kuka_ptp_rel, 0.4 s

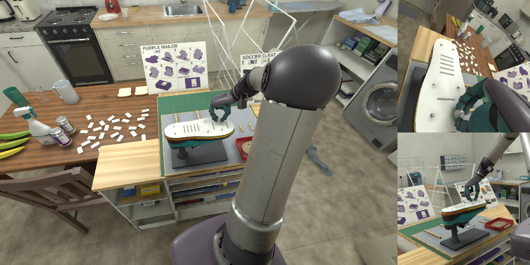R joints 33 25 4 96 41 60 -103, 508 -124 228, -1 0 -100, 62 78 0, 10, tips 14 32 124, 24 58 125, 7 57 125, -10 40 59, -21 40 53. Torso joints 768. Base. Camera 16 128 770, 62 -20 -76, -31 -95 0

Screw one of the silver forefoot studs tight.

PTP_REL {A1 -11.72, A2 -8.06, A3 -6.81, A4 11.09, A5 -3.97, A6 -25.41, A7 37.26}
GRIP(0.0)
SET_ring({ring_x -0.9, ring_y 1.6, ring_z -1.4})
SET_little({little_x -0.4, little_y 1.0, little_z -1.1})
